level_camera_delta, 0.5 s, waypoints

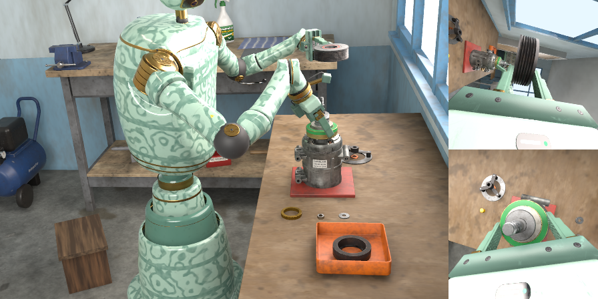R 247 609 1522, 47 87 15, 29 0 -96, 89. L 324 483 1954, 24 -3 -97, -1 -100 3, 39. Base. Camera 797, -3 40 92, 100 7 0

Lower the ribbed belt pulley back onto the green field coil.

R498497500500500500517 L491496459499500500490 B500501500
